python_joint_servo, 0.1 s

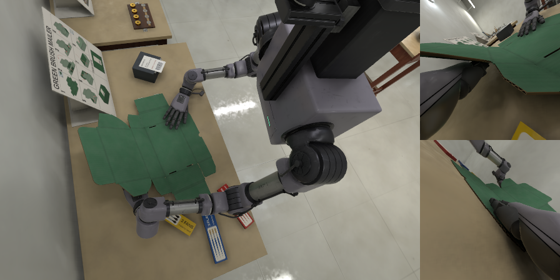R joints -21 23 107 82 -58 -82, 330 -203 727, 23 36 -90, 37 83 43, 31, tips 55 104 74, 30 145 95, 5 156 99, -20 147 95, -44 123 85. L joints 14 6 88 57 -80 -68, 516 143 786, 12 -30 -95, -34 88 -33, 29, tips 53 -104 75, 30 -143 96, 5 -153 102, -20 -144 98, -44 -119 89. Torso joints 454. Base. Camera 393 329 1718, -20 -37 -91, -98 12 17
right.servo_j([-0.359, 0.405, 1.862, 1.433, -1.014, -1.423])
right.gripper.move(0.031)
right.move_thumb(0.055, 0.104, 0.074)
right.move_index(0.030, 0.145, 0.095)
right.move_middle(0.005, 0.156, 0.099)
right.move_ring(-0.020, 0.147, 0.095)
right.move_little(-0.044, 0.123, 0.085)
left.servo_j([0.240, 0.098, 1.536, 1.002, -1.390, -1.195])
left.gripper.move(0.029)
left.move_thumb(0.053, -0.104, 0.075)
left.move_index(0.030, -0.143, 0.096)
left.move_middle(0.005, -0.153, 0.102)
left.move_ring(-0.020, -0.144, 0.098)
left.move_little(-0.044, -0.119, 0.089)
torso.move(0.454)
base.move(0.000, 0.000, 0.000)

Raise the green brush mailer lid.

right.servo_j([-0.359, 0.376, 1.866, 1.342, -1.029, -1.386])
right.gripper.move(0.015)
right.move_thumb(0.057, 0.103, 0.075)
right.move_index(0.029, 0.136, 0.105)
right.move_middle(0.005, 0.150, 0.105)
right.move_ring(-0.020, 0.143, 0.099)
right.move_little(-0.044, 0.122, 0.085)
left.servo_j([0.113, 0.054, 1.724, 0.921, -1.407, -1.200])
left.move_thumb(0.054, -0.105, 0.075)
left.move_index(0.030, -0.143, 0.097)
left.move_middle(0.005, -0.154, 0.101)
left.move_little(-0.044, -0.122, 0.085)
